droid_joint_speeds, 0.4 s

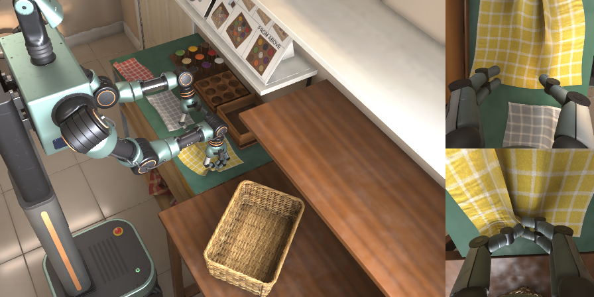R joints 25 -12 61 -12 -85 6, 545 -131 12, 1 0 -100, 100 -1 1, 0, tips 0 -2 136, 12 10 141, -12 10 141. L joints 26 -10 64 11 -85 3, 565 68 47, 6 -35 -94, -100 0 -6, 64, tips 0 41 145, 12 -40 146, -12 -40 147. Torso joints 800. Base. Camera -60 -1137 1484, 35 55 -76, 86 -51 3

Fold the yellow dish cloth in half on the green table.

[-0.02, 0.00, 0.03, 0.01, 0.02, -0.01, 0.74, 0.000, -0.063, 0.026, 0.000, 0.041, 0.017, 0.000, 0.042, 0.016, 0.01, 0.00, -0.02, 0.00, 0.01, 0.00, 0.49, 0.000, 0.000, 0.000, 0.000, 0.000, 0.000, 0.000, 0.000, 0.000, 0.000, 0.000, 0.000, 0.000]
